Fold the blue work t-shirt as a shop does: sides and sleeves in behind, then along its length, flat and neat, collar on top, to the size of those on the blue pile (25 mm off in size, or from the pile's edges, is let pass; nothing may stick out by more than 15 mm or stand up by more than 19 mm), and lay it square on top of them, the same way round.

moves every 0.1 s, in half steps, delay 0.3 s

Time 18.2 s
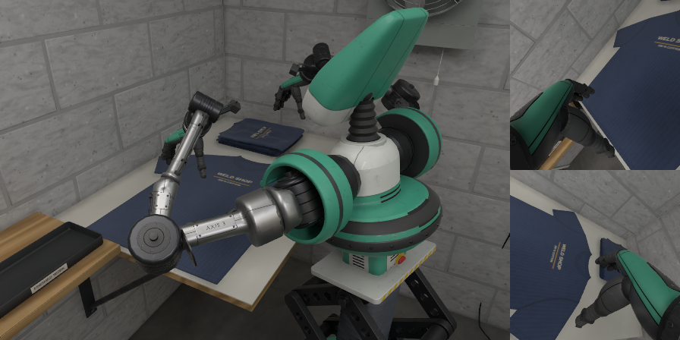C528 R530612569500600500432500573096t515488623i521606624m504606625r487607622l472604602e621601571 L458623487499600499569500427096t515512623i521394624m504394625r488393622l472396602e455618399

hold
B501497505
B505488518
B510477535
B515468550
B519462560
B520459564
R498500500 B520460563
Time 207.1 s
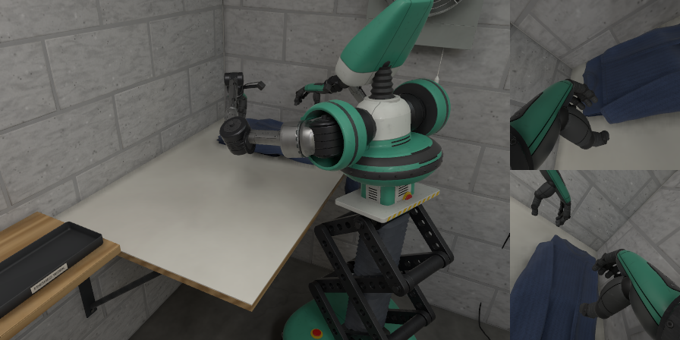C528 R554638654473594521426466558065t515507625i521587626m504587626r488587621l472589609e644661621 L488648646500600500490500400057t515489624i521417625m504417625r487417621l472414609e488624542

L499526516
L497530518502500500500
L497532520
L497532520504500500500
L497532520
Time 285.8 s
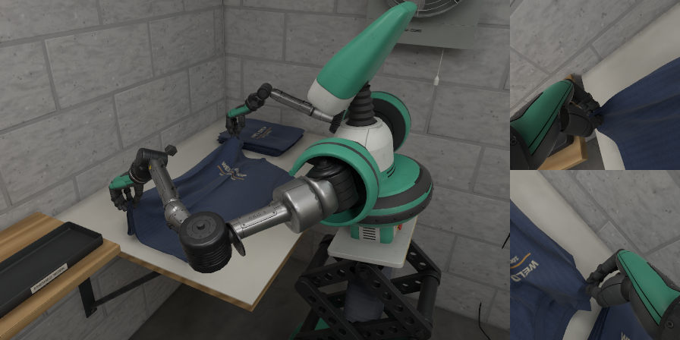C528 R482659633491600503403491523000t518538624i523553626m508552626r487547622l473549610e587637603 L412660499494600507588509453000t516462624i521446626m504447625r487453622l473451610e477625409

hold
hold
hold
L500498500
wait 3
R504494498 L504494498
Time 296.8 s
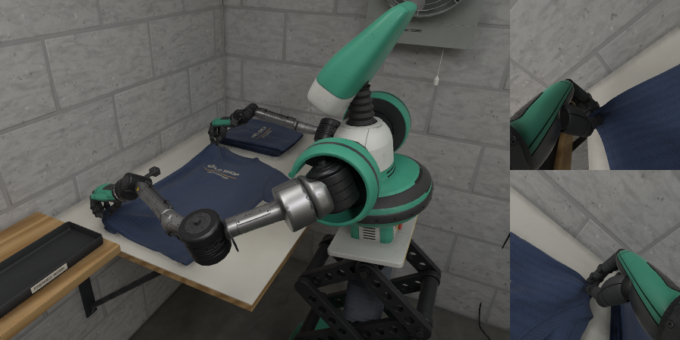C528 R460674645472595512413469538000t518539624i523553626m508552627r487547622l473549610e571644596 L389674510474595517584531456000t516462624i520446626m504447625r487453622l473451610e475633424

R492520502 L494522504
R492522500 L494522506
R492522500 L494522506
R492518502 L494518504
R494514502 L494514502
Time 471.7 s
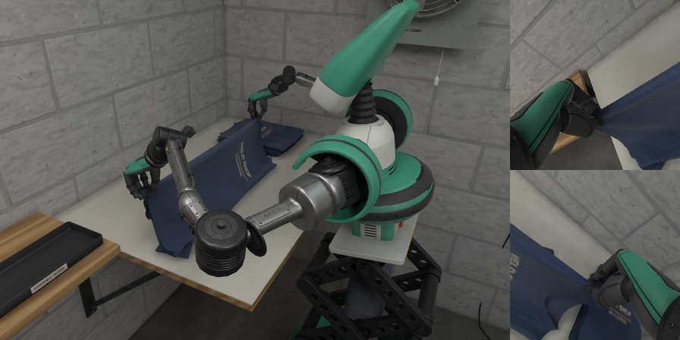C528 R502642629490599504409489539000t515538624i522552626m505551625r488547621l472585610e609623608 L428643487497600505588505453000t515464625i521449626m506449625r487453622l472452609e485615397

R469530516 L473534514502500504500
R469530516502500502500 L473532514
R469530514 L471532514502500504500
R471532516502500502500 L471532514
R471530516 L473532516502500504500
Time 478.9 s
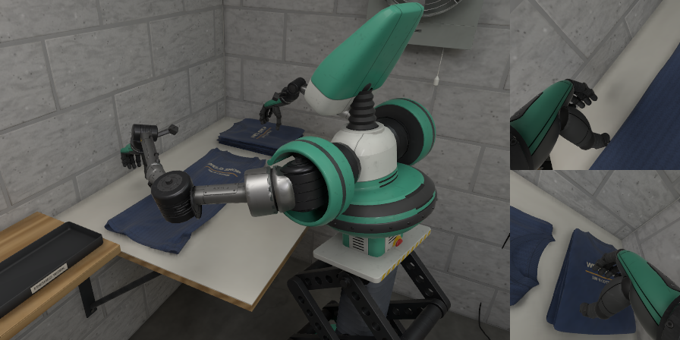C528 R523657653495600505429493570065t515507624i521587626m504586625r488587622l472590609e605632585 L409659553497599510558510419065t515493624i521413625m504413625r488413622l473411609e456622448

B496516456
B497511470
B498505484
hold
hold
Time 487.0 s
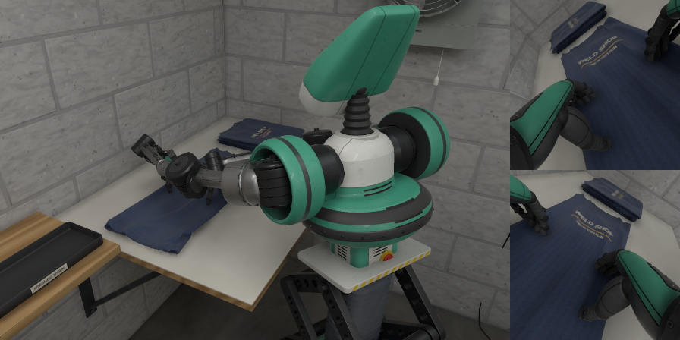C528 R467684552479597512536497593079t515500624i521594626m504594625r488594622l472595607e551629536 L432684570512599498449504414079t515500624i521406625m504406625r488406622l473406607e457628484

hold
R500500500 L500500498
L500502498
hold
R502500500
hold
R500500500
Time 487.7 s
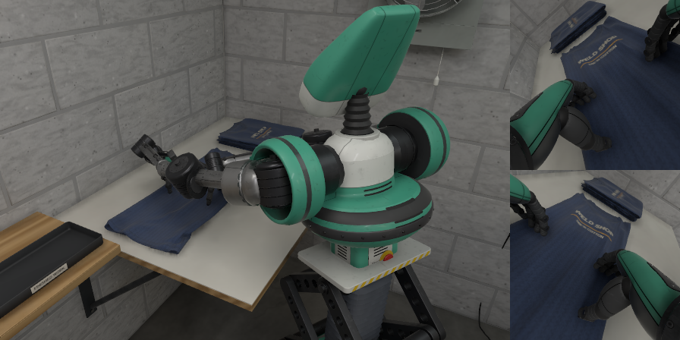C528 R467684552480597512536497593079t515500624i521594626m504594625r488594622l472595607e551629536 L432684570512599498449504414079t515500624i521406625m504406625r488406622l473406607e457628484

hold
hold
R500500500 L500500500
R500502500
hold
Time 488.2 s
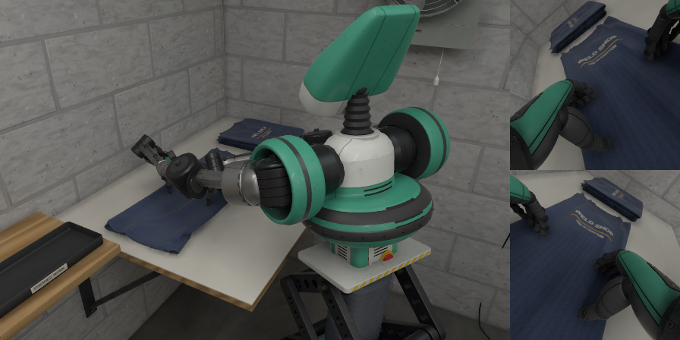C528 R467684552480597512536497593079t515500624i521594626m504594625r488594622l472595607e551629536 L432684570512599498449504414079t515500624i521406625m504406625r488406622l473406607e457628484

L500500500
Lt501501500
hold
hold
L502502500
R502502500 Lt500500501
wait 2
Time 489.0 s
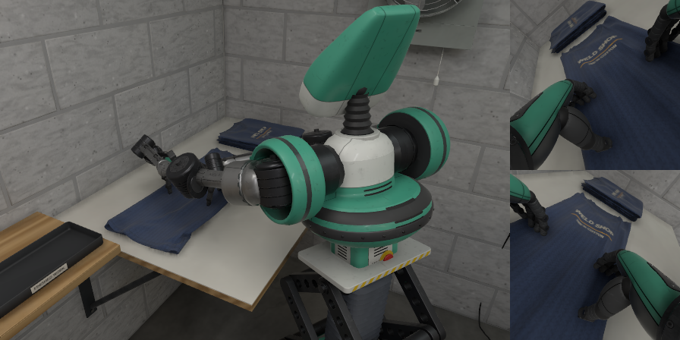C528 R467685552480597512536497593079t515500624i521594626m504594625r488594622l472595607e551630536 L432685570512599498449504414079t515501624i521406625m504406625r488406622l473406607e458628484

hold
Rt499500500 Lt500502500i500502500r500502500l499500500
Lt500497500i500504500m500502500r500507500l499504502
R500502500 L500502500t500492501i500507501m500503500
Rr499501499 L500504500t500488501i500507501m500504500l500503501
Rt499501500 L500504500500502500500t500491500r500502500l500502500
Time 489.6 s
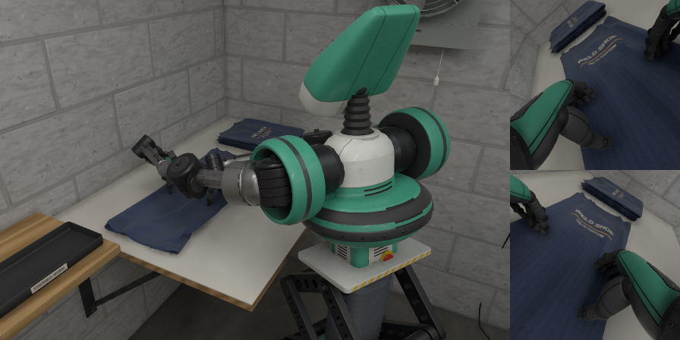C528 R467685552479597512536497593079t515499624i521594626m504594625r488594622l472595607e551630536 L433685570511599498449504414079t515500625i521407625m504406625r488407622l473407608e458628484

Lt500496500i500501500r500502500
Lt500500499r500502500l500502500
Lm500502500r500503500l500502500
Lt500502499l500502500
Lt500501500r500503500l500502500
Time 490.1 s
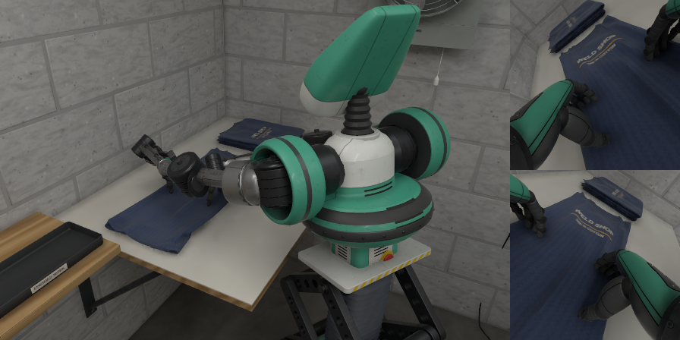C528 R467685552479597512536497593079t515500624i521594626m504594625r487595621l472595607e551630536 L432685570511599497448503414067t515494625i521414626m504410625r488413622l472412609e458628485

Rm499499500 Li500501500m500502500r500503500l500502500
Ri500501500r500498501 Ll500502500
Rt499505500i500497500m500495500r500494501l500496502 Lt500489500i500506500m500505500
R500504500 Lt501473497i499514498m500508499
Rt500505500m500495500 Lt503458492i499521497m500512498
R500504502t500505500i500497500m500495500r500496500l501496501 L502502502t503459487i499523495m500516497r500506500l500505500
Rt500505500i500497500m500495500r500496500l501493501 Lt503470488i500521495m500518498r500511500l500511500
Rt500505500i500497500m500495500r500495500 L500500502t501483492i500517495m501517498r500515500l500515500
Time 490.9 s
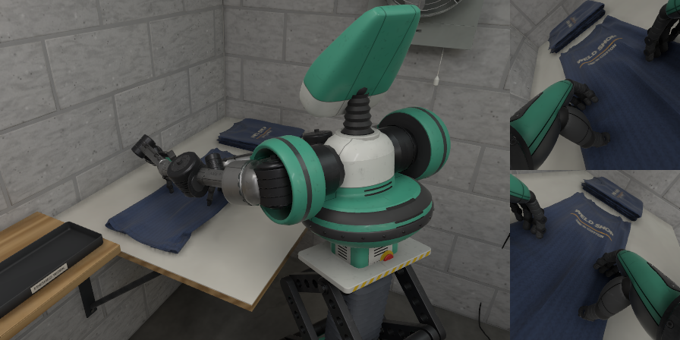C528 R467685552479597512536497593074t515502624i521592626m504591625r487591622l472592608e551630536 L432685570511599497448503414054t515487625i521420626m504416625r488418622l472416609e458628485

Rt500505500i500497500m500495500r500495500l500495500 L500500502t501487495i500517496m501512499r500514500l500514500
R500504502t499505500i500497500m500495500r500495500l500496500 Lt501485493i500518494m500509498r500511500l500510500
Rt499505500i500497500m500495500r500495500l500496500 L500502502t501483492i500519494m500509498r500508500l500507500
R500504502t499505500i500496500m500495500r500495500l500496500 Lt501482491i499521493m500510498r500507499l500506500
Rt500505500m500495500r500495500l500496500 Lt501481490
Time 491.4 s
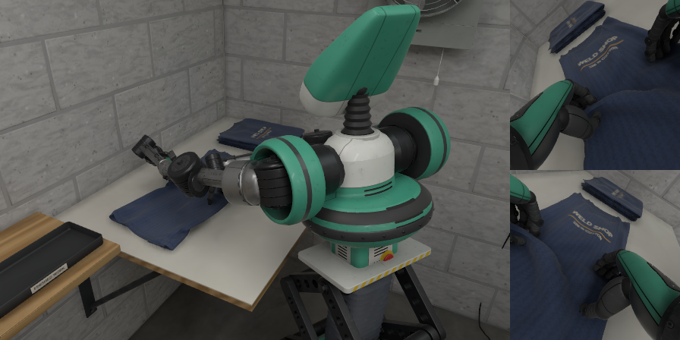C528 R467685552480597512536496593065t516507624i521588626m504586625r487586622l473584609e551630536 L433685570511599497448504414002t518454617i520438623m505437623r488433622l472431609e458628485

R500504502t500505500i500496500m500495500r500495500l500496500 L500502500t501479489i499522492m500510497r500505499l500504500
Rt500505500i500496500m500495500r500495500l500496500 L500502502t501478488i500523491m500511496r500505500l500504500
R500504502i500496500m500495500r500495500l500496500 Lt501477487i499524490r500505500l500504500
Rt499505500i500495500m500495500r500495500l500496500 Lt501476487i496524490m501512495r500505500l500503500
R500504502i500495500m500495500r500495500l500496500 L500504500t500475486l501503500
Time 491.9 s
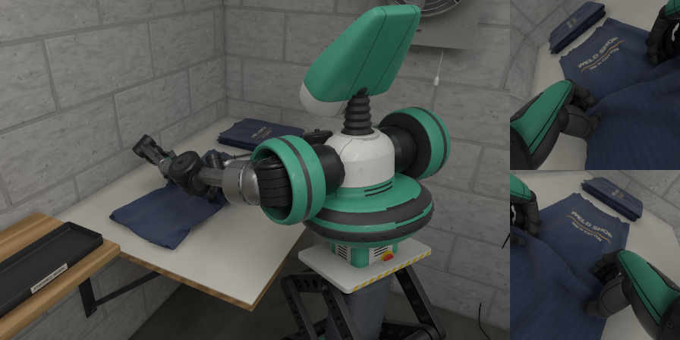C528 R467685553480597512536496593054t515512624i521582626m504579625r488580622l473578609e552630537 L433685571511599498448504415000t518455619i520439625m504440624r488442622l472440609e459627486

Rt499505500i500494500m500495500r500495500l500496500 Lt499474486m501512495r500504499
R500504502t500505500i500494500m500495500r500495500l500496500 L500504502i492524490m501512495
Rt500505500i500494500m500496500r500495500l500495500 Lt499473485r500504499l500501500
Rt500505500i500494500m500496500r500495500l500495500 L502504502t499472485i493525489m501513494l500502500
R500504502t500505500i500493500m500496500r500495500l500495500 Lt500472484i495526488r500504499
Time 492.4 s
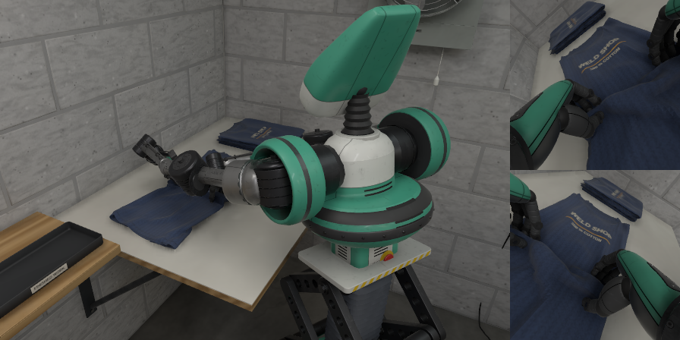C528 R468685553480597512536496593042t515517624i521575626m504573625r488574622l473572609e552630537 L433685571511599498448504414000t522456620i527441626m504442625r487445623l473446609e459627486

Rt500505500i500493500m500496501r500495500l500495500
R500504502t499506500i500493500m500496501r500495500l500495500 L500504502t501472484i498528488m501513494l500501500
Rt499506499i500493499m500495500r500495500l500495500
R500504502t499506500i500493500m499495500r500495500l500494500 Ll500501500
Rt500506500i500494500m499495500r500495500l500494500 L502504502t501470483i497528487m500514494r501503500l500501500
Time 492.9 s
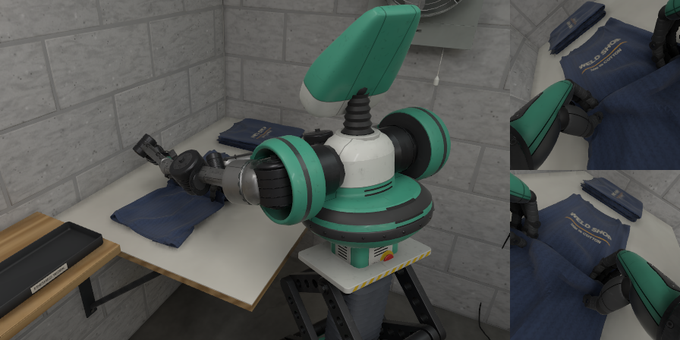C528 R468685554480597512536496593029t516523625i521565626m504567625r488567622l472564609e552630537 L433685571511599498448504414000t519455620i521440627m504443625r487448622l473448609e459627487

Ri500494500m500495500r500495500l500494500
R500506500t500507499i500492499m500495500r500495500l500494500 Ll500501500
Rt500507499i500493499m500495500r500495500l500494500 Lt501469482i498529487m500514493l500501500
Rt499507500i500493499m500495500r500495500 Lr500502499
R500506500t499503499i500494498m500495500r500495500
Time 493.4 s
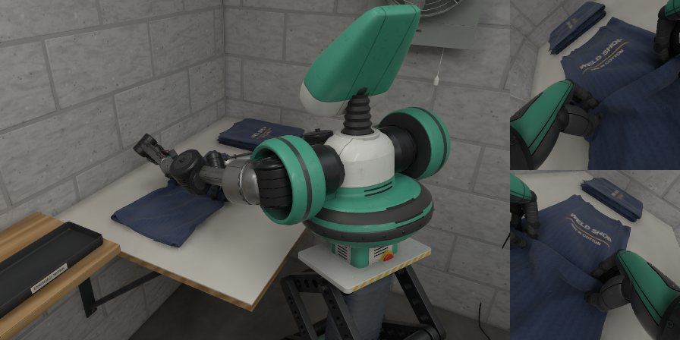C528 R468685554480597512536496593015t515529625i521556626m504560625r488561622l472555609e552630537 L434685572511599498448504414000t520456621i521441627m505444626r487450623l473449609e460627487

Rm500495500r500495500
Rm500495500r500494500
Ri500496499m500495500r500494500
Rm500494500r500494500
Rt499506499i500499499m500499499
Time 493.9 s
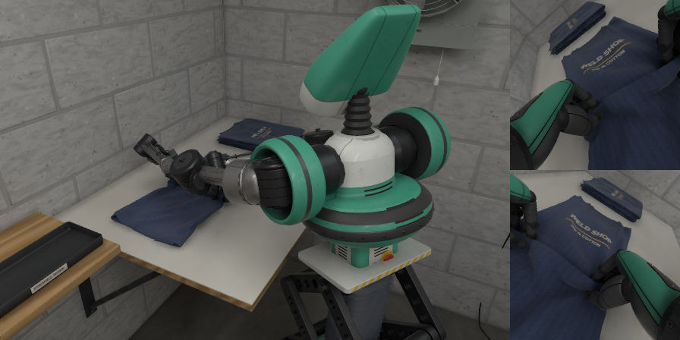C528 R468685554480597512536496593008t516529625i521551626m504554626r488554622l472550609e552630538 L434684572511599498448504414000t520456621i521441627m505444626r487450622l472450609e460627487

Rt501523493i499490496m500496497
Rt503538485i498482492m501492495
Rt505546477i497478488m501489494r501494497
Rt505546477
Ll500501500
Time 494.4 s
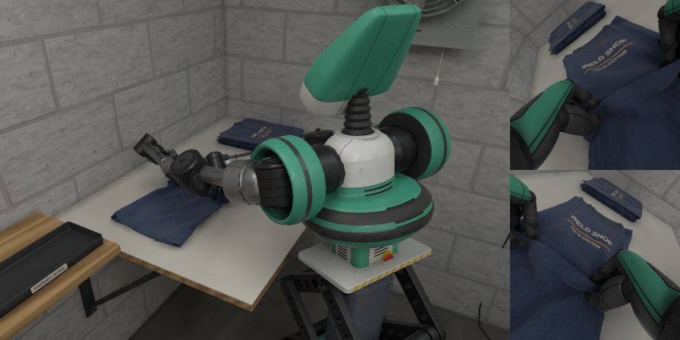C528 R468685554480597512536496593006t516529625i521548625m504549625r488548622l472549609e552630538 L434684572511599498448504414000t520456621i521441627m505444626r487450622l472450609e460627487

hold
Rm499489494
Ri497475487
Rt505544477
Rt505545477m503489495
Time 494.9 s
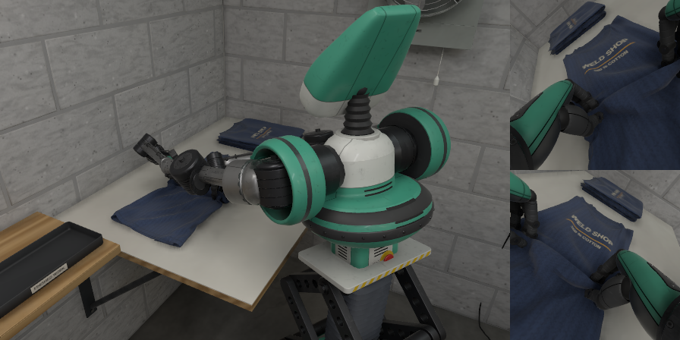C528 R468685554480597512536497593003t516532625i521550626m507549624r488544620l472549609e552630538 L434684571511599498448504414000t520456621i521441627m505444626r487451622l472451609e460627487

hold
hold
Rm500488494
hold
R500504502t504542479i497476488m499489494r500501500l500501500 Lt501471484i498527488m500512494r501500500l499498500
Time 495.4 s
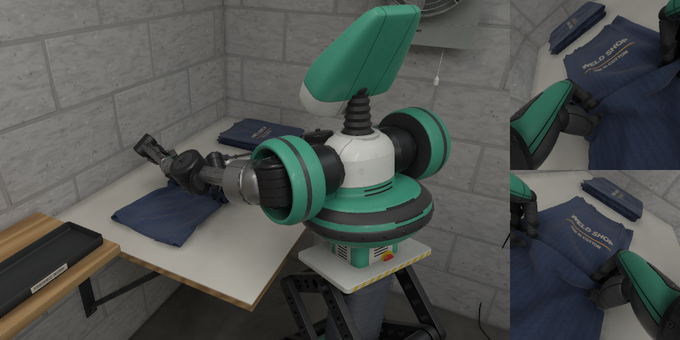C528 R468685554479597512536497593003t516532625i521551626m505549625r488543620l472549609e552630538 L434684571511599498448504414000t520456621i521441627m505444626r487451622l472451609e460627487

R500502502t501523491i499495497m498506500r499510502l496512503 L500502502t498493499i500507498m499495500r498484504l496487503
R498500502t499488501i500528503m498525503r497535504l497532502 Lt495532506i500474502m499472502r498461503l495462501
R498498502t498467500i500542500m498543501r498545502l501535499 L500500500t496549503i499457498m500460500r499451499l501452494
R500498502t499461499i499539498m499540499r500538500l504529496 L500498500t497558498i499456496m500457497r501459495l503463492
R500500500t499473498i499522496m500530495r503525497l503517495 L500498500t499546491i499476495m501468495r504475494l504485494
R500498500t500490498i500507498m500517495r503518496l502509497 L500498500t499530490i500493498m500484496r502491497l502493496
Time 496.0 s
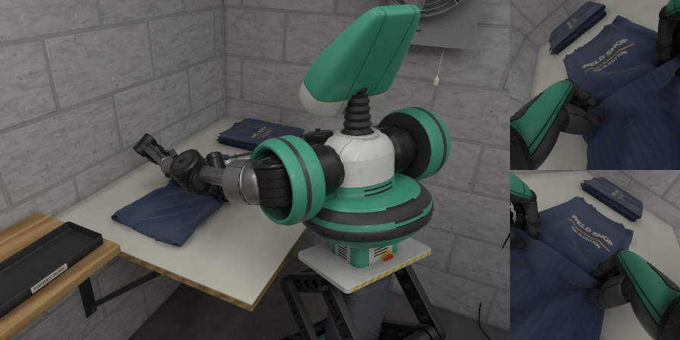C528 R468684554480597512536497593016t516532625i521564628m504562627r486562623l468570613e552630538 L434684572511599497448504414023t517467626i522429629m504429628r485426626l467426613e460627487

Ri500501500m500506499r501506499l501504498 L500496498t500507498m500497500r501498500l501495497
R500496500t500501500m500497501r499499500 L500496498t500492503m500504501r499501501l500494497
R500494498m500493502r499495501 L500496500t500487505
R500494498m500494502 L500494500r500501500
R500494500 L500492500t500494502i500502500m500502500r500503500l499500500
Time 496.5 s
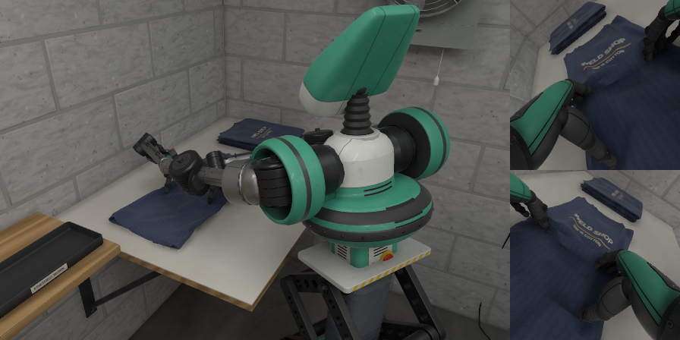C528 R468684554480597512536497593085t515498624i521595625m504601623r488599621l473592608e552630538 L433684571511599497448504414096t515522619i521396625m504392624r488394621l473402605e459627486

R500490500 L500490498t500498501i500501500m500501500r500505500l500502501
R500488498 L500488498i500499500r500499500l500499500
R500486498 L500486498r500498500
R500484498 L500484500
R502484500 L500484498
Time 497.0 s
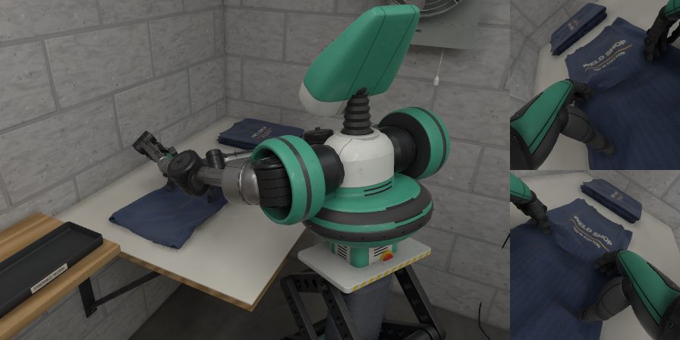C528 R468682554480597512536497593080t515499624i521594625m504594625r488595621l473591608e552629538 L433682571511599497448504414096t515510624i521398625m504396625r487398622l472399604e458627485

R502484500 L500484498
R500484500 L500484498
R498484498 L500484500
R500486498 L500486500
R500488498 L502488500
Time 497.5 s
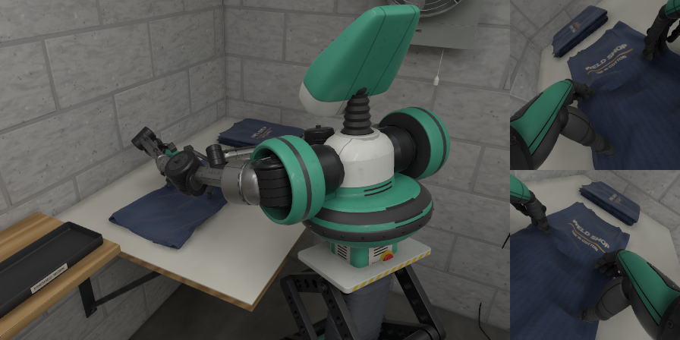C528 R468678554479597512536497593080t515499624i521594625m504594625r488595621l473591608e552628539 L433678571511599497448504414096t515510624i521396625m504396625r487395622l472399604e457626484

R500492500 L502490498
R500494498 L500494498
hold
L500498500
hold
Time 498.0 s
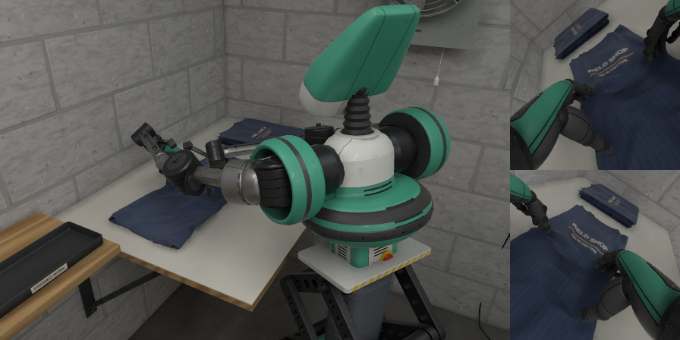C528 R467675553479597512536497593080t515499624i521594625m504594625r488595621l473591608e552626539 L433675571511599497448504414096t515510624i521396625m504396625r487395622l472399604e456625483

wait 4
L502500500
hold
hold
L498500496
L498500494500498500500
L495498488
L491498483500498500500
L489500477500496500500e480502467
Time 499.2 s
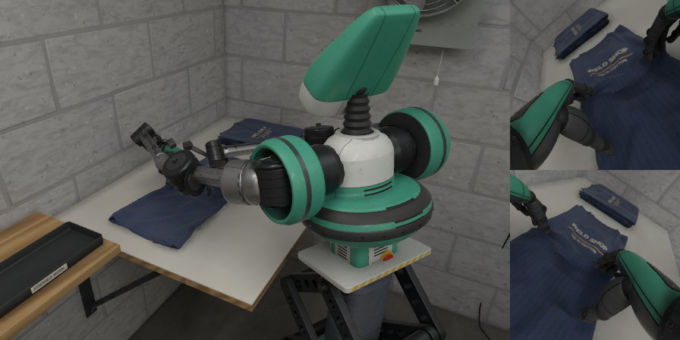C528 R468675553479597512536497593080t515499624i521594625m504594625r488595621l473591608e552626539 L433675570511599497449504414096t515510624i521396625m504396625r487395622l472399604e456625483

L488500473500496500500
L486498469500496500500
L486500465502494500500
L484500461502494500500
L483500459500494500500
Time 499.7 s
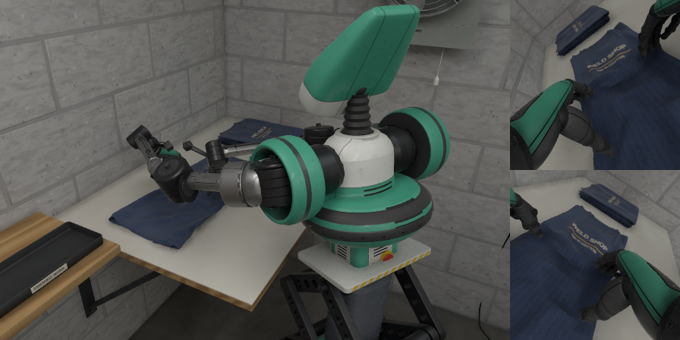C528 R467675553479597511536497593080t515499624i521594625m504594625r488595621l473591608e552626539 L430674565511599498451503413096t515510624i521396625m504396625r487395622l472399604e451626475

L485500457500494500500
L487498457500494502500
L487498457500494502500
L487500457500492500500
L489500457500484500500
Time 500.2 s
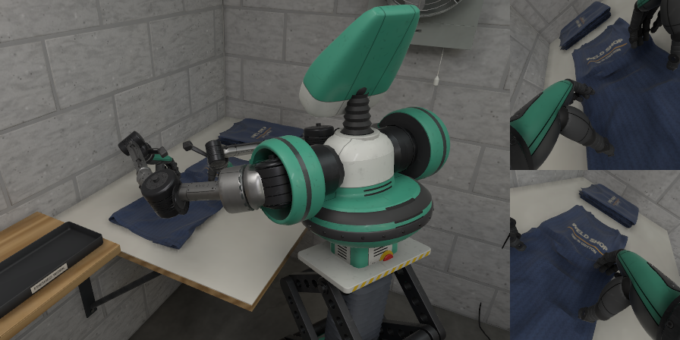C528 R467675553479597511536497593080t515499624i521594625m504594625r488595621l473591608e552626539 L426675554510599499456504410096t515510624i521396625m504396625r487395622l472399604e446629462

L489500457500476502500
L491500452500470502500
L493502450500470502500
L495502452500470502500
L497502452500470502500
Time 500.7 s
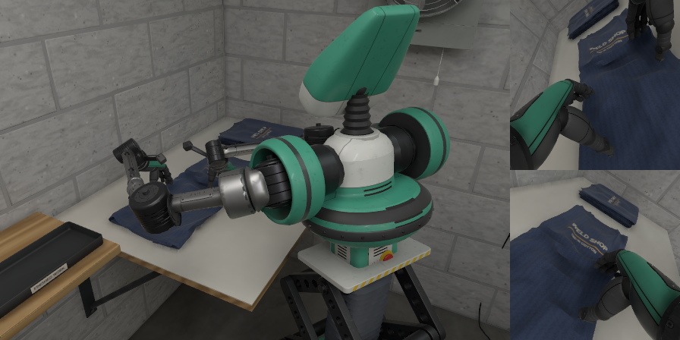C528 R467675553479597511536497593080t515499624i521594625m504594625r488595621l473591608e552626539 L423675542508600501470503405096t515510624i521396625m504396625r487395622l472399604e443629446

L497504454500470502500
L499504456500470502500
L499504458500470502500
L502504462500470502500
L504504466500470502500
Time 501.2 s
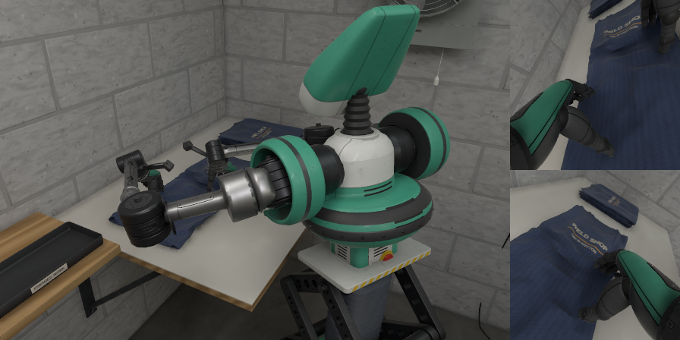C528 R467675553479597511536497593080t515499624i521594625m504594625r488595621l473591608e552626539 L421676530505600503499503400096t515510624i521396625m504396625r487395622l472399604e443623427

L504506470498470502500
L504508472498470500500
L504510474498472500500
L505514476498472502500
L505514482498474502500
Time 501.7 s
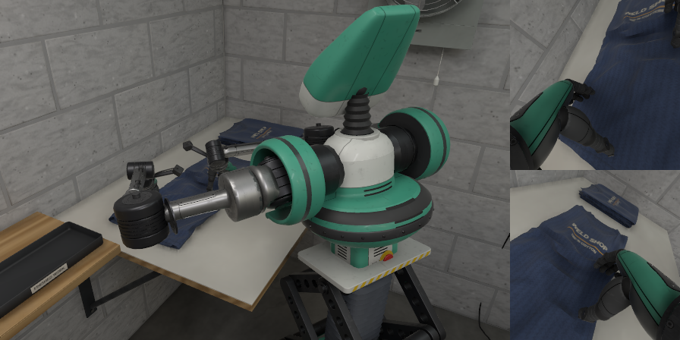C528 R468675553479597512536497593080t515499624i521594625m504594625r488595621l473591608e552626539 L422677520502600504527503404096t515510624i521396625m504396625r487395622l472399604e445615415

L503516488498476502500
L502516492498480500500
L502516496498488500500
L502516500
L502512500
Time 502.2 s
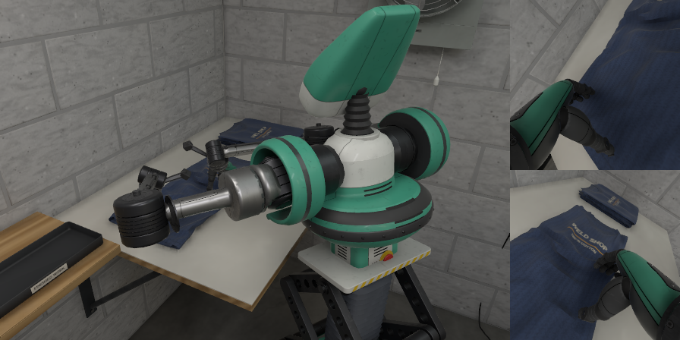C528 R468675553479597512536497593080t515499624i521594625m504594625r488595621l473591608e552626539 L423681515499600502550503413096t515510624i521396625m504396625r487395622l472399604e446611411

L500508500
hold
hold
hold
hold
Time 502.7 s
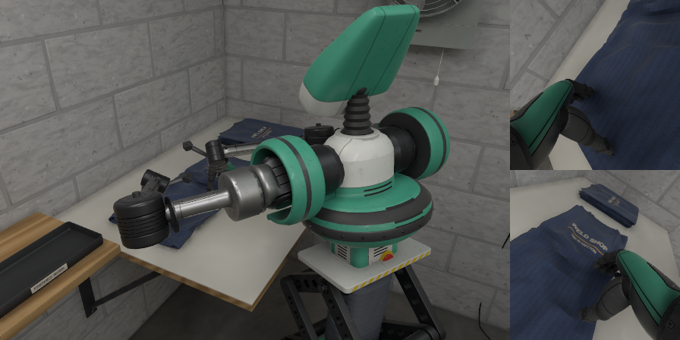C528 R467675553479597512536497593080t515499624i521594625m504594625r488595621l473591608e552626539 L423684515499600502553502415096t515510624i521396625m504396625r487395622l472399604e446613412

hold
hold
hold
L500500500
L500502500
L500502500
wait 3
L500500498
L498500496
L498500496
L498500494500498500500
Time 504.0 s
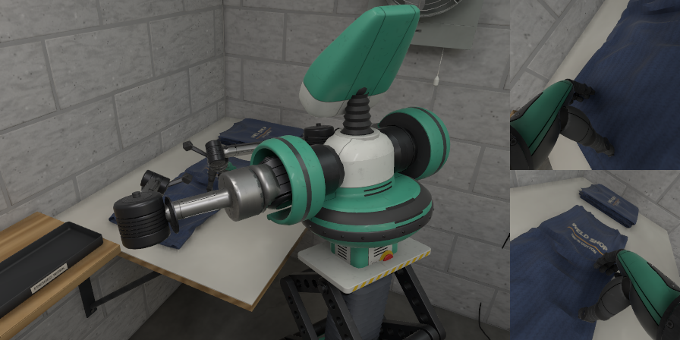C528 R467675553479597512536497593080t515499624i521594625m504594625r488595621l473591608e552626539 L423685515499600502553502415096t515510624i521396625m504396625r487395622l472399604e446613412

L498500492
L498500492
L498500492
L495500490500498500500
L495500488
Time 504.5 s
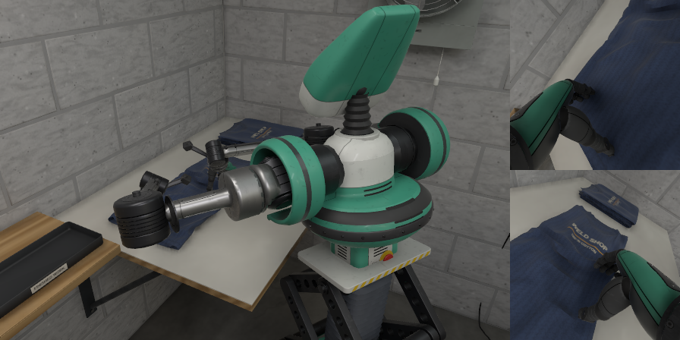C528 R467675553479597512536497593080t515499624i521594625m504594625r488595621l473591608e552626539 L422685513499600502553502416096t515510624i521396625m504396625r487395622l472399604e446612411

L495500488
L495500488
L495500486500498500500
L495498484
L495498484
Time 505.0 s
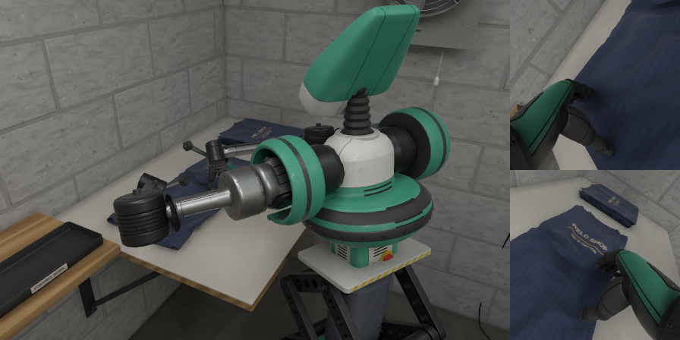C528 R468675553479597512536497593080t515499624i521594625m504594625r488595621l473591608e552626539 L421685511499600502554502416096t515510624i521396625m504396625r487395622l472399604e447610410

L495500486
L493500484500498500500
L493498482
L495498482
L495500482
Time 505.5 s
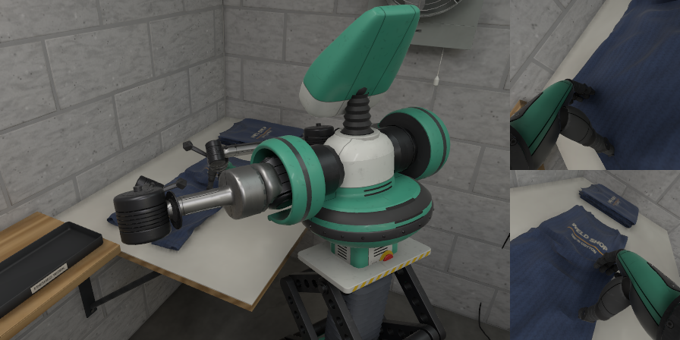C528 R468675553479597512536497593080t515499624i521594625m504594625r488595621l473591608e552626539 L419685507499600502555502417096t515510624i521396625m504396625r487395622l472399604e448607408

L495500484500498500500
L495500484
L495500488
L498500492
hold
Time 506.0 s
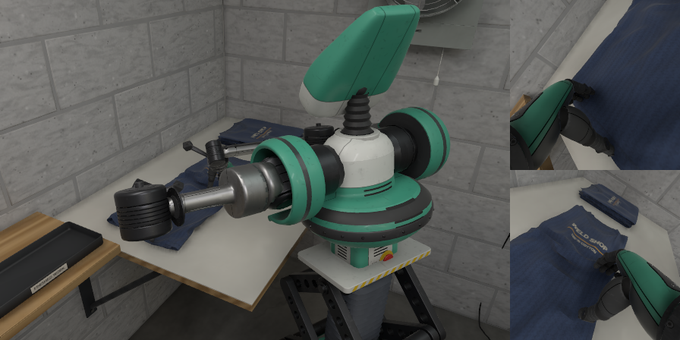C528 R468675553479597512536497593080t515499624i521594625m504594625r488595621l473591608e552626539 L417685502499600502556502417096t515510624i521396625m504396625r487395622l472399604e449604405

hold
hold
L500496502500498500500
L502494504500496500500
L504490506500492500500
L504488508500490500500
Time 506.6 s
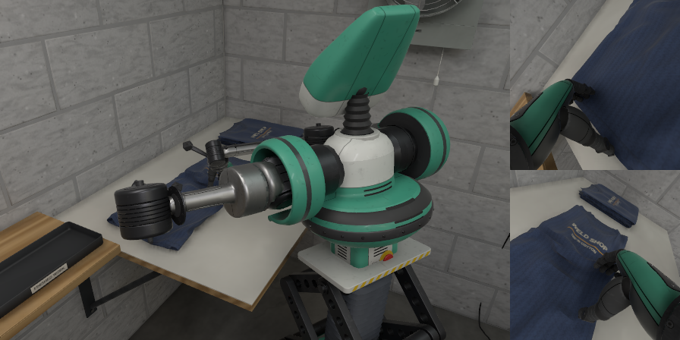C528 R467675553479597512536497593080t515499624i521594625m504594625r488595621l473591608e552626539 L417685501499600502557502418096t515510624i521396625m504396625r487395622l472399604e450603404

L505488510500488500500
L507492512500486500500
L507496512500486500500
L505498512500484500500
L503500512500484500500
